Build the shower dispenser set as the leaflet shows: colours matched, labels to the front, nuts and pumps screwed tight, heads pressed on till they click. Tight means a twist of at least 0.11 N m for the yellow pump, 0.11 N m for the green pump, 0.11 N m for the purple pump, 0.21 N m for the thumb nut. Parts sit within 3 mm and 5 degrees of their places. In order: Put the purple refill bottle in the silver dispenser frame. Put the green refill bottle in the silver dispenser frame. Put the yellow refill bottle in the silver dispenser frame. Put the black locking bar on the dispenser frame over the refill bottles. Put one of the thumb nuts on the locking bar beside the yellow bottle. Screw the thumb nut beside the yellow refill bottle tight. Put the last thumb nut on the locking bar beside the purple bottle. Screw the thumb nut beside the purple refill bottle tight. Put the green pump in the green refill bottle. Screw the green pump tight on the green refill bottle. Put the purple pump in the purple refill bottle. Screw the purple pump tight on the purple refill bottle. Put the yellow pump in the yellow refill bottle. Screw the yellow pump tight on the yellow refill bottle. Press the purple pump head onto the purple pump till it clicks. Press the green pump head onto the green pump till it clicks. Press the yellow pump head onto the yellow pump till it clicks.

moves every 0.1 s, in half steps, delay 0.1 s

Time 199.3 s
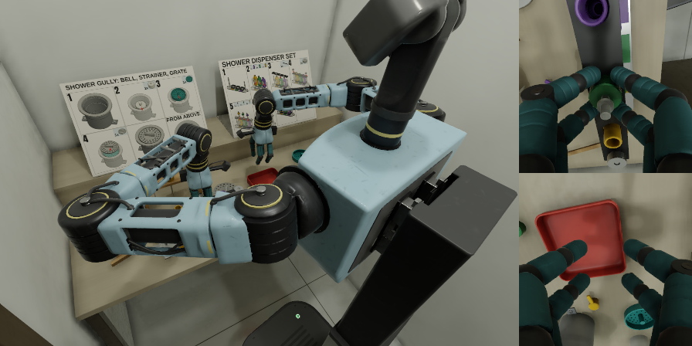C541 R510659456500600500465500594031t518476631i519524631m481524631r481476631e586593459 L466654394500600500537500407008t518512631i519488631m481488632r481512631e441593322

L503500499500508500500t500491496i500513494m500514494r500487494
L503498499500546500500
L503498499500592500500
L501498498500628500500
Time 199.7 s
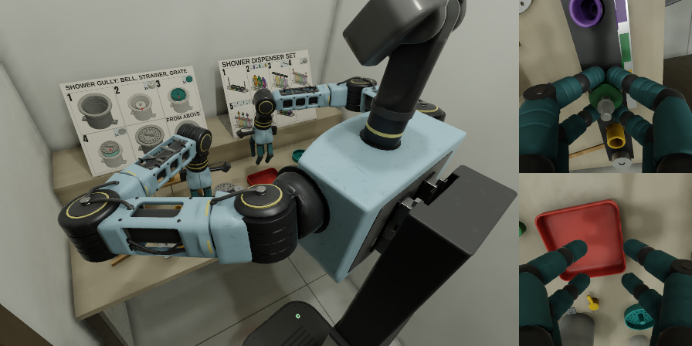C541 R510659456500600500465500594031t518476631i519524631m481524631r481476631e586593459 L466654394500600500531500405001t519508630i519491630m481492630r481509630e441593322

L501498498500648500500e497488501
L501498498500656500500
L503498499500658500500
L503498499500658500500
